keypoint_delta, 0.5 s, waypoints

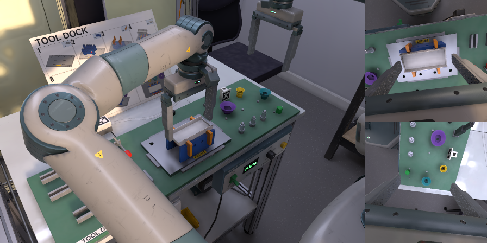R 278 435 825, 0 100 0, -61 0 79, 128. L 27 515 590, 0 100 0, -79 0 -61, 128. Base. Camera 1485, 1 65 76, 100 -2 0

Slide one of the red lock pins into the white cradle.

R499500500501500499501500499 L392492471533501526467501475 B500500500
